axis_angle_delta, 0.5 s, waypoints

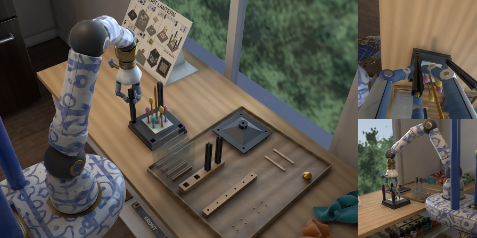R 420 236 152, 0 -1 -100, 95 -32 1, 14, tips 0 -15 146, 15 8 146, -11 7 147. Base. Camera -152 -791 1135, 45 58 -68, 79 -61 0

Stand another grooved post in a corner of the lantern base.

position: -0.1 -0.2 -0.2; rotation: -0.01 -0.12 -0.99 1.5; gripper: 0.0; thumb: 0.1 0.6 -0.2; index: -0.9 -0.6 -0.5; middle: 0.6 -0.4 -0.4
base: 0.0 0.0 0.0
